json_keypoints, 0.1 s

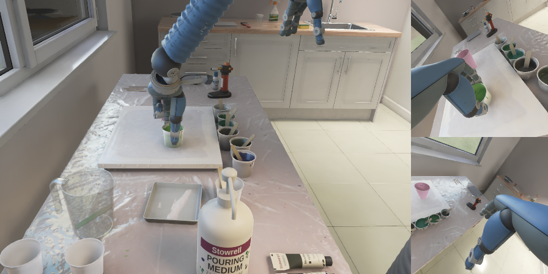R 737 130 391, 0 0 -100, 100 0 0, 154, tips 26 -17 196, 37 167 199, 7 168 200, -22 168 194. L 751 640 91, 0 0 -100, -95 33 0, 59, tips 26 -29 198, 42 -114 200, 11 -115 199, -18 -67 91. Camera -201 1051 595, 78 -44 -45, -48 -88 3
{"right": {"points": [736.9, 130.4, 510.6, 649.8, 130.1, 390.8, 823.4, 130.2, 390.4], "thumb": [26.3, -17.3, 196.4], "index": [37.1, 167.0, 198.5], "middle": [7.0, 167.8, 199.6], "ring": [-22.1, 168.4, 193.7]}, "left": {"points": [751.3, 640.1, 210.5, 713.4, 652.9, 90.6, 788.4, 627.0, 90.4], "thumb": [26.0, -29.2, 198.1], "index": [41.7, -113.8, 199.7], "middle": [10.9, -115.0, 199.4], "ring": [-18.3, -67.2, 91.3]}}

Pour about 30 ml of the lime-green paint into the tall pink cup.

{"right": {"points": [736.8, 130.4, 510.7, 649.7, 130.1, 390.9, 823.3, 130.2, 390.4]}, "left": {"points": [751.3, 640.2, 210.7, 720.3, 650.6, 90.8, 781.6, 629.4, 90.7], "thumb": [27.6, -40.3, 196.2], "index": [41.5, -108.3, 198.8], "middle": [10.7, -110.2, 197.6], "ring": [-19.3, -68.7, 89.7]}}
